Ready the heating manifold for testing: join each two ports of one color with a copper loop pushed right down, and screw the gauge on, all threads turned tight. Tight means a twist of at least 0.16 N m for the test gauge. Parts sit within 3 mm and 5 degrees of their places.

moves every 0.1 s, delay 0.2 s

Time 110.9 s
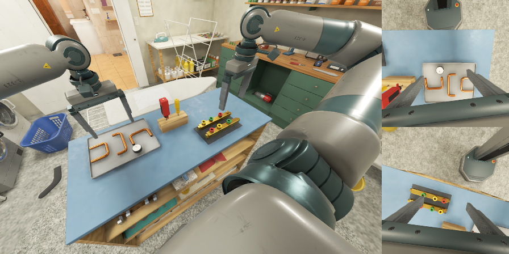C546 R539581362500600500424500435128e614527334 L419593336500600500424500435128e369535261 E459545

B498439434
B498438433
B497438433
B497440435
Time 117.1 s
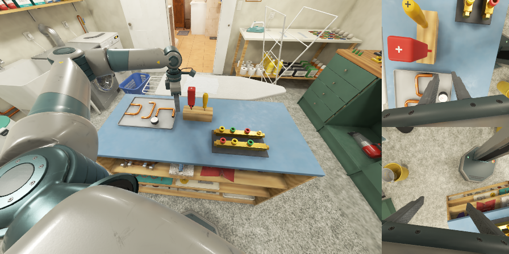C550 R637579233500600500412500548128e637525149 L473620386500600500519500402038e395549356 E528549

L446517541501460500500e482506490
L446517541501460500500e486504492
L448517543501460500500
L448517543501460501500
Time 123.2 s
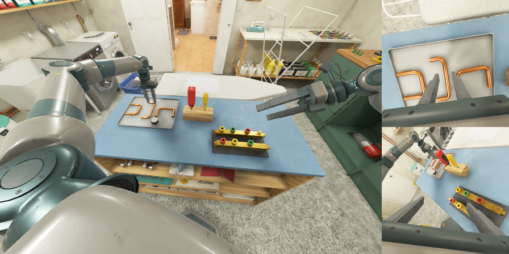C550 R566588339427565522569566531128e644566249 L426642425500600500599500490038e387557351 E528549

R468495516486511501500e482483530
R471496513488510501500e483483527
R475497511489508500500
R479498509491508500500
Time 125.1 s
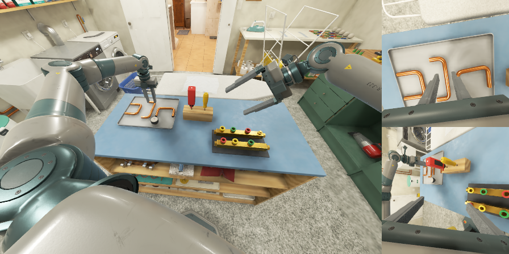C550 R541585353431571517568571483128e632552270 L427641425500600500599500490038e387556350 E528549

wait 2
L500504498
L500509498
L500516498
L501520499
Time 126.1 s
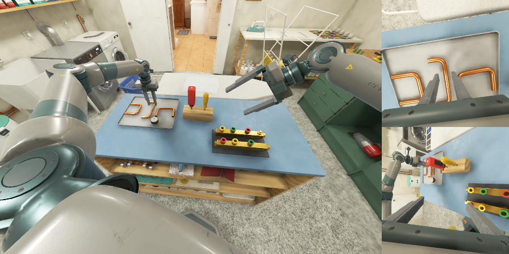C550 R541585353431571517568571483128e632552270 L427648425500600500599500490038e388559351 E528549

hold
hold
hold
hold
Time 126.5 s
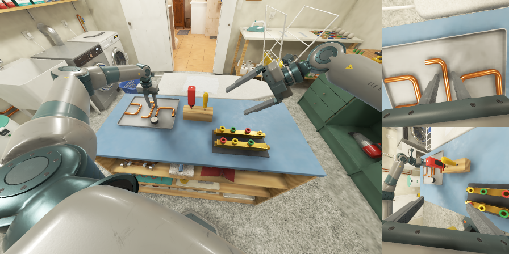C550 R541585353431571517568571483128e632552270 L427653425500600500599500490038e389561351 E528549

hold
hold
hold
L501498498
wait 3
R500499499500500500460 L500498499500500501462
R500499499500500500460
R500499498500500500460
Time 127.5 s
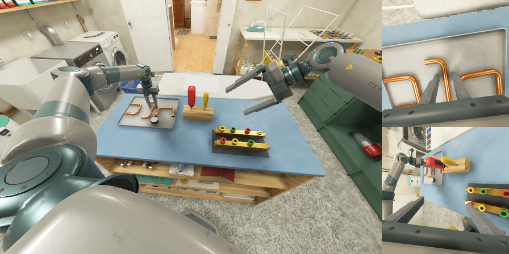C550 R541585353431571517568571483126e632552270 L427653425500600500599500490038e389562351 E528549

R501499498500500500460
R501499498500500500465
hold
L501497498
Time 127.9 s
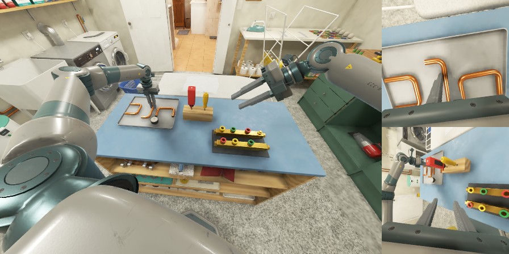C550 R541585353431571517568571483036e632552270 L427653425500600500599500490015e389561351 E528549

L501488498
L502476496500500499500
L511461485500500497500
L523452471499501493500
L537454455499502490500e474484483
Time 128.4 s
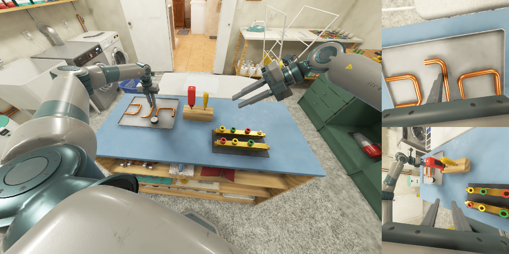C550 R541585353431571517568571483036e632552270 L427652425500600500599500490015e388560351 E528549

L547462445498502487500e475486483
L554470439497503485500
L558473438497503484500
L561474440497503484500
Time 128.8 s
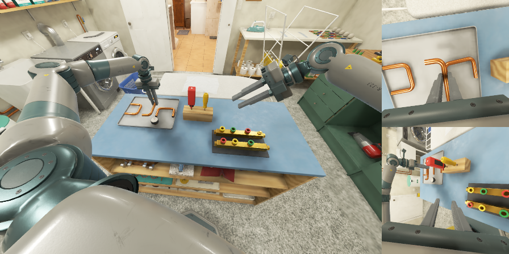C550 R541585353431571517568571483036e632552270 L437637413509600500599491488015e380555345 E528549

L563473442496503484500
L565472444496503484500
R500499498 L567472446496503483500
R497502499 L569472448496503483500e505498505
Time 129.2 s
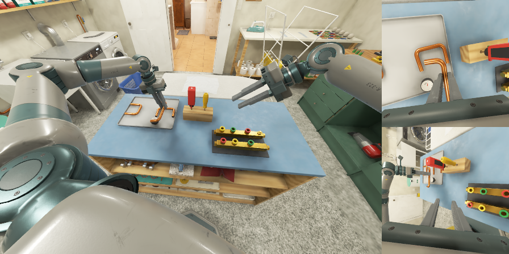C550 R541585353431571517568571483036e632552270 L454629396524597498596476486015e374554341 E528549

R492507500 L571472451496503483500
R486514502 L573471456496503484500
R481520503 L576472461496503484500
R478523504 L579472468497503484500
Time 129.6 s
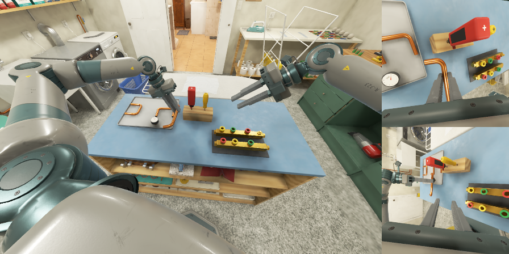C550 R540586353431571517568571483036e631553271 L479619377544590492588456484015e374554342 E528549

R477523504 L581473476497503484500e539504527
R479521503 L579474484497503485500e544504528
R480520503 L573476491497502487500e544503526
R481519502 L558481495498501490500e539505521
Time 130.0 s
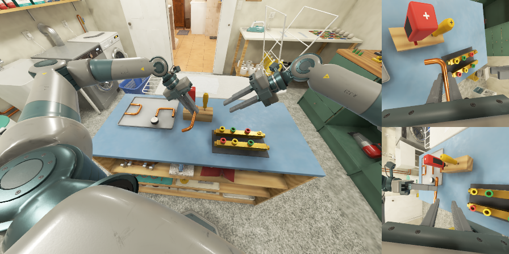C550 R533594355431571516569571483036e628556274 L504611366558580488579441483015e384555349 E528549

R482517503 L541487498498501493500e529503515
R484515502 L523492499
R486512502 L511495499
R490509501
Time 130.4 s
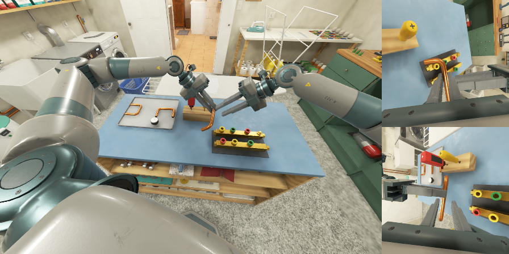C550 R526601356431571516568571483036e624560277 L524605363567572484571431483015e396556356 E528549

R493506499
R497503499
hold
hold
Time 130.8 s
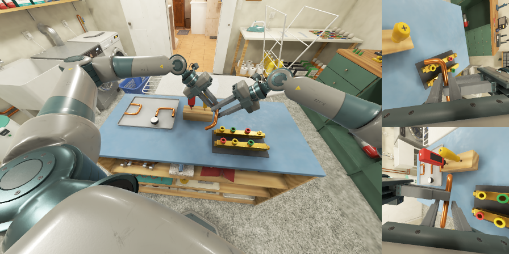C550 R522604357431571516568571483036e622562279 L527603363568571483569430483015e398555357 E528549

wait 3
L500499498
hold
hold
R500499498500500500464 L500499498
hold
hold
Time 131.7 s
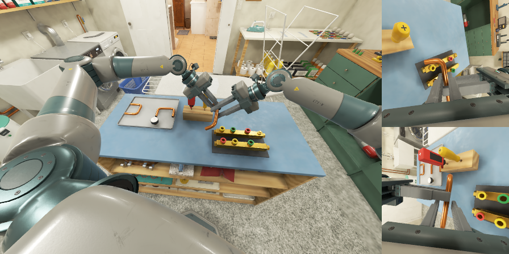C550 R522604357431571517568571483036e622562280 L527603363568571483569430483015e398555357 E528549

hold
R500498499
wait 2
L501500498501500499523
hold
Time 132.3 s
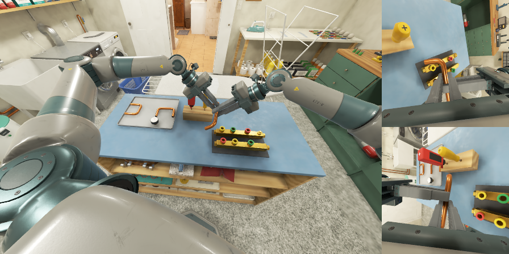C550 R522605357431571516569571483015e622562280 L527603364568571483569430484015e398555356 E528549

hold
L500499498500500500500
L496495499
L489488501
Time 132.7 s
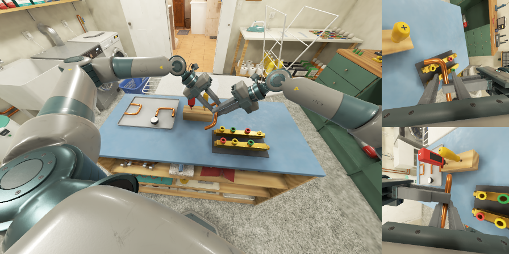C550 R522605357431571517569571483015e622562280 L527604363569571483569429483038e398555356 E528549

R502500498500501499500 L474484505500495502500
R505501497500504497500 L455486510501488505500
R510503497499508493500 L440496514501479509500
R516506496497513489500 L432510519501472513500
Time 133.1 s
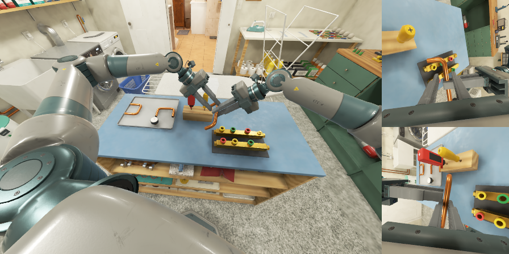C550 R522605357432571517569570482015e621562279 L522600365568571485570430485038e394554355 E528549

R521509495495516486500e503466499 L432521523500467515500
R525510495494519484500 L435527528498464516500
R527510495493519484500 L439529533496463516500
R527511495492520484500 L442529537495463516500
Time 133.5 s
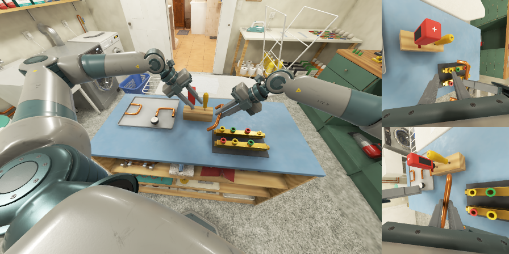C550 R528608357444580523573560469015e624555279 L500604372559581506580441509038e380551346 E528549

R526510494491520485500e493479505 L444529540493463516500e500499500
R526510493490520485500e487474509 L446529541492463515500e505499506
R526509492489520486500e485475510 L447528543491463514500e510499510
R526509492488520487500e482475512 L449528543490463513500
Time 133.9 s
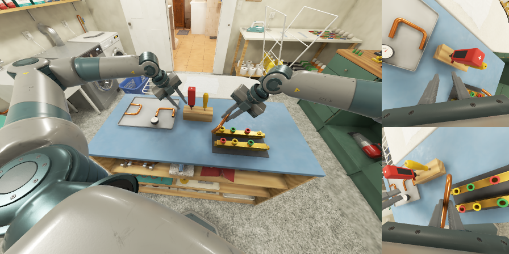C550 R536612355465590526573543447015e622544280 L480614385538590521577457547038e375551342 E528549

R525509491487520487500 L450528544488463512500
R525509491487520488500 L452528544487463510500
R525508490486519489500 L454528545486463509500
R524508490486519490500 L456528545485463507500
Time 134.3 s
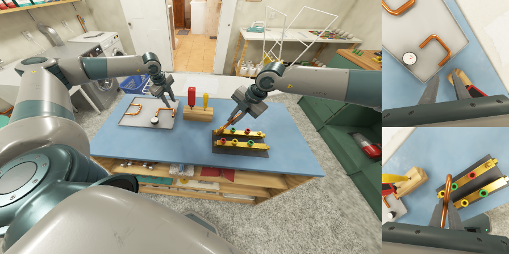C550 R545616353485597518563524426015e617536283 L463624400515597520554475580038e378552344 E528549

R521511490487518491500 L461528543486466505500
R517516491489515493500 L468529538488470504500
R512517493492510495500 L478527527491478502500
R507514495 L488522515
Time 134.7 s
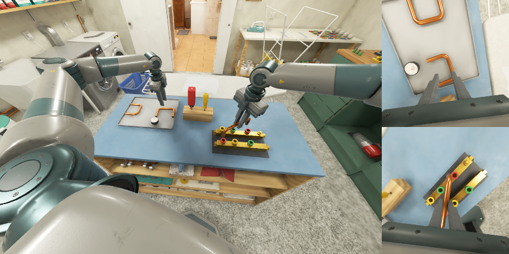C550 R552619350498600504547504412015e612533286 L449634415502600506518493598038e386554350 E528549

R503509497 L496514506
hold
hold
hold
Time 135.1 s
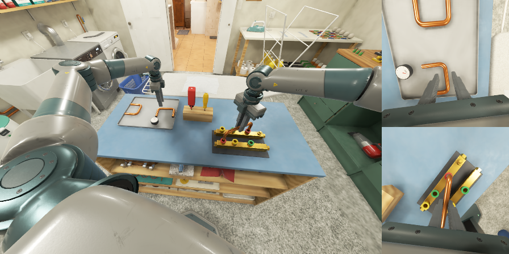C550 R555624349501600498541498409015e610535288 L444642420501600500503500600038e392558353 E528549

hold
L501499499500499500500
L500499498
R500500498 L500501498
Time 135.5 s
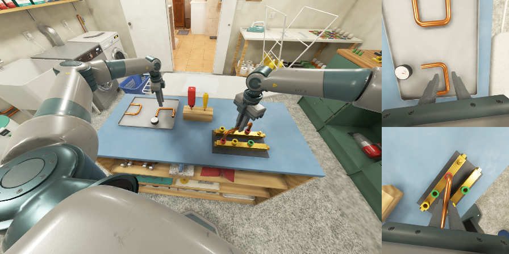C550 R555624349502600498541498409015e610536289 L444642421500600500503500600038e393558353 E528549

R501503498 L501504498
R501507499499500500500 L501509499500501501500e508502504
R501511499 L501513499
R501513499 L501515500
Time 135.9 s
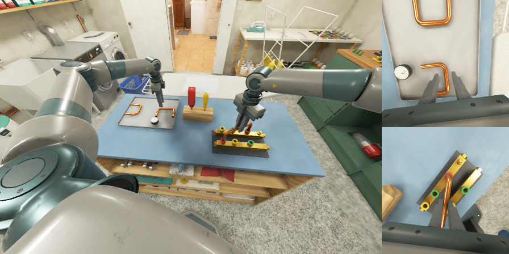C550 R555625349502600498541498409015e610536289 L444643421500600500502500600038e393558354 E528549

R501514498 L500517499
R501514498 L500517499
R500513498 L501516498
R501512498 L501514498
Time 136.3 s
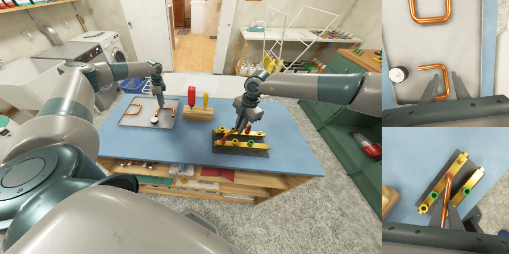C550 R555629349501600497541497409015e609538289 L444648421500600500503500600038e394559354 E528549

R501509499 L501511498
R501505499 L500506499
L500502499
hold
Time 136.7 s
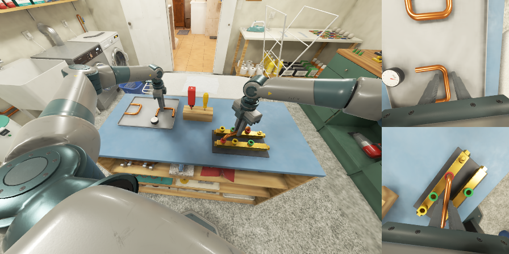C550 R555633349501600498541497409015e609541290 L445653421500600500503500600038e396561355 E528549

hold
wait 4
L501498500
hold
hold
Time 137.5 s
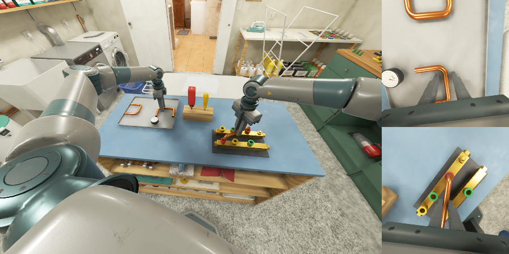C550 R555633349501600497541497409015e609541290 L444654421500600500503500600038e396562355 E528549

hold
R500499499
hold
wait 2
R500499498500500500500
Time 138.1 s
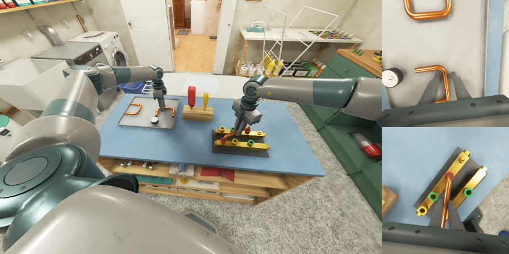C550 R555633349502600497541497409015e609541290 L445654421500600500503500600038e396562355 E528549

hold
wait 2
R500499498500500500521 L500499498500500500462
hold
hold
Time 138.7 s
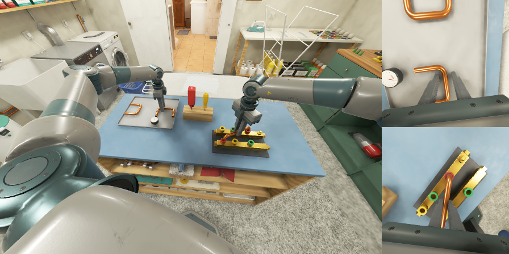C550 R555633349502600497541497409017e609541290 L444654421500600500503500600038e396562355 E528549

R501499499
hold
L501492498
L501482498
R500496498 L505467492502504499500
R501492498501499500500 L511454482505510499500
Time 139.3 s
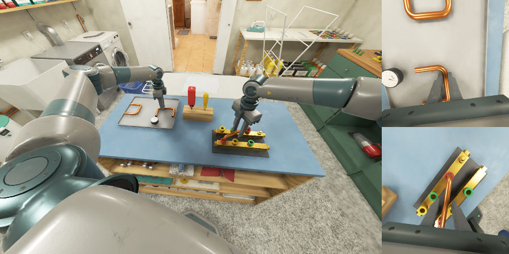C550 R555633349502600497541497409036e609541290 L444654421500600500503500600016e396562355 E528549

R500480498502498501500 L521452467508519499500
R497467499504495502500 L529458454511527498500
R493461501508491504500 L537467447513532496500
R488465503511486506500 L542472444513535494500
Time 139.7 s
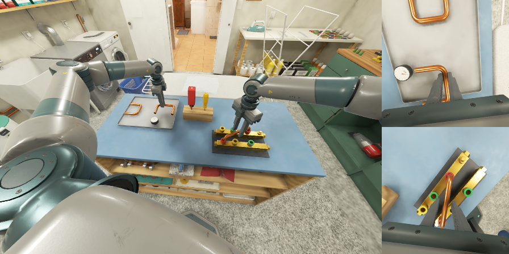C550 R555631349501600498542497409036e609540289 L448641416501600505513495599016e389556351 E528549

R486472504513483508500 L546473445513536492500e479495485
R484477506514481510500 L549473447512536491500e484495488
R483479505514481511500 L551474449512536490500e487496490
R482480504513481512500 L553473450511536489500e493497494
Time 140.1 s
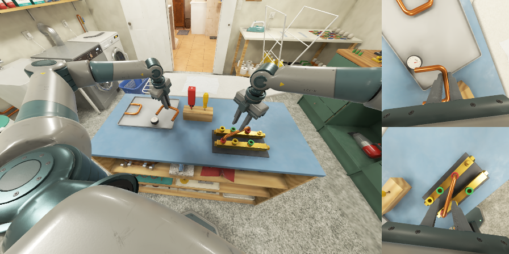C550 R552619350495600508553510416036e614534285 L461631399510598519548478585016e380554345 E528549

R482479503513481513500 L555473452509536488500
R482479503512480513500 L557472453508536487500
R482479503512480514500 L560473456506536485500
R482479502511481514500 L564472459505536484500
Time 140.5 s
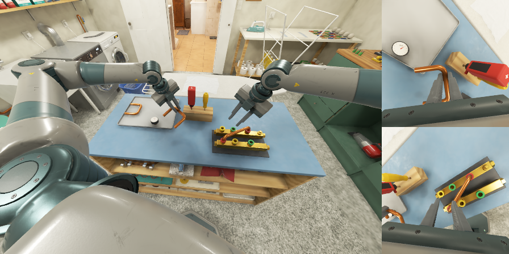C550 R546612352479596521568529433036e621536280 L477622383530592524574461555016e376552343 E528549

R481479501510481515500 L568472464504536484500e522500517
R481479501509481516500 L572471470503536484500e531500523
R481479501508481516500 L572473477501534484500e540501527
R481480500507481517500 L570474484500531485500
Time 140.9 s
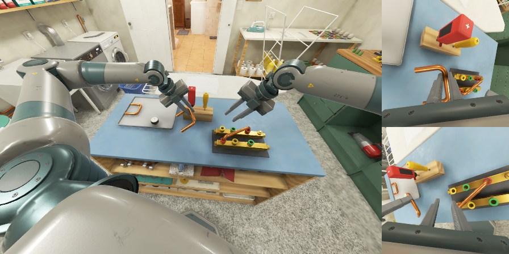C550 R539605354459588526575548454036e626543276 L498614369553584512582446519016e379553345 E528549

R477487501506482515500 L559478490499525487500
R472498502504485513500 L544483494499518491500
R471507502503490509500 L526490496499511494500
R474513502 L513494498
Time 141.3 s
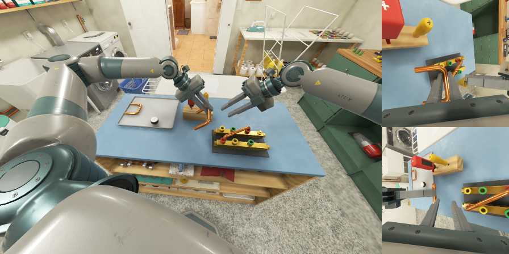C550 R532599354439576521572565475036e628552274 L520605363566574490573433490016e392553354 E528549

R480512501501498502500
R487510501
R494506500
hold
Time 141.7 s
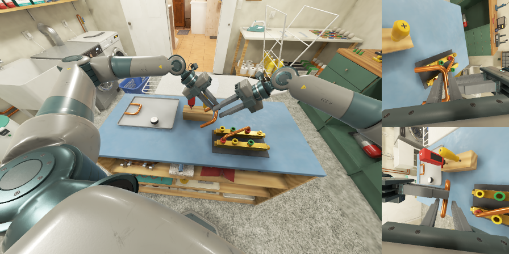C550 R523602355432571517569570483036e624560278 L527603362569571483569429483016e397555356 E528549

hold
hold
hold
hold
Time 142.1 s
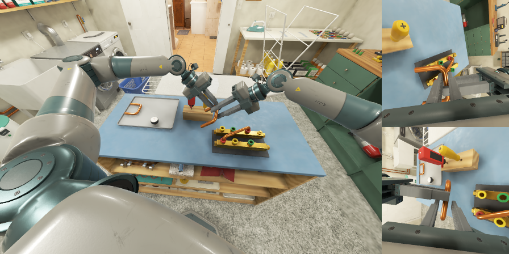C550 R522604356431571517569571483036e622561279 L527603363569570483568429483016e397555356 E528549

hold
L500499498
R500499499
hold
hold
L500499498
hold
hold
R500499498500500500464
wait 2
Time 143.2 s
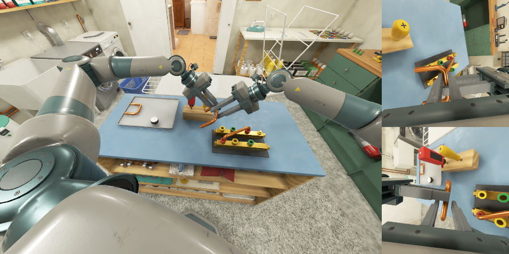C550 R522604356431571517569571483036e622561279 L527603362569570483568429483016e397555356 E528549

hold
hold
hold
L500499498501500500522
hold
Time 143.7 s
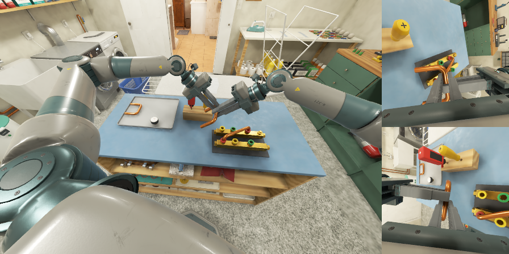C550 R522604356432571517569571483015e622561279 L527603362569570483568429483016e397555356 E528549

L500499498
hold
L499497499
L492491501
R502498498500499500500 L481485504500500501500
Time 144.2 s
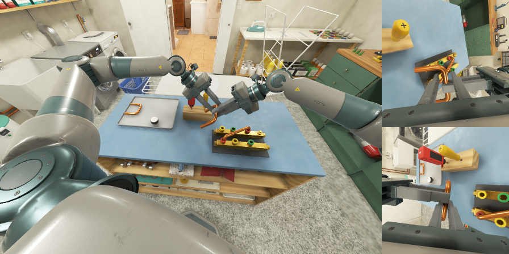C550 R522604356432571517569570483015e622561279 L527603362569571483568429483038e397555356 E528549

R505499497500497498500 L462484511501499504500
R509500495499494495500 L445489518501499507500
R517502492499489491500 L433502524502498510500
R523503491498484487500 L428515527502498512500e467496480
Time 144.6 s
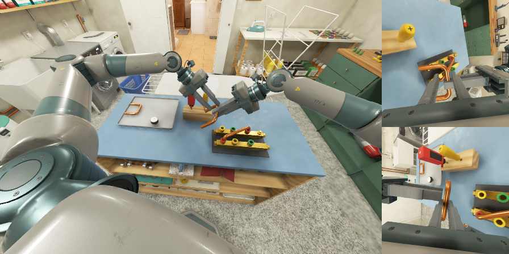C550 R522604356432571516569570484015e622561279 L521600364568571484569430483038e392553354 E528549

R529504490498482484500 L427523529503497514500e472498480
R531504490499480483500 L426526530503497515500e475498483
R532505489500480483500 L426526530503497515500e478500483
R532504490501480483500 L425525529503497515500e481500485
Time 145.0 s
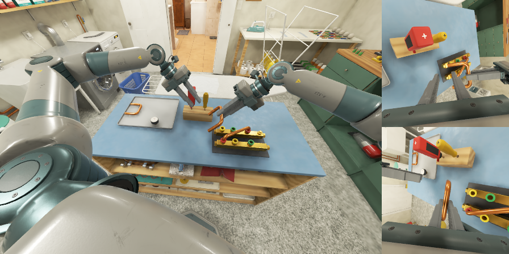C550 R528605354438578507578562492015e620556282 L501602372561578487576438483038e381552346 E528549

R532503490502480482500 L425525529503498515500e483500487
R532503491503480482500 L425525529503498515500
R533503492504480483500 L426525530503497515500
R533503493505480483500 L426525530503497516500
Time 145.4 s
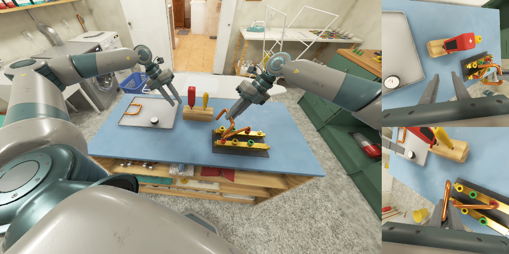C550 R539608351457590493589543515015e617550285 L473612384545589492587454484038e373552340 E528549

R533503494506480484500 L426525529502497516500
R533502494507480484500 L425525529502497515500
R532502494508480485500 L425525529502497515500
R530503495508481486500 L425524529503497515500
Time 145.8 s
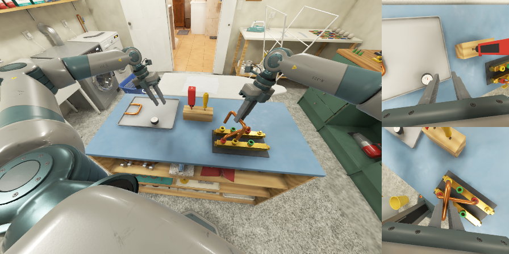C550 R550609349478597491589524538015e615544286 L448621395530595496594470486038e369553336 E528549

R525509496508484488500 L425524530503497516500e502501503
R520514497506488491500 L427524529502497515500e505501505
R512514498504492495500 L436526526502498514500
R506511498 L449526520502498511500
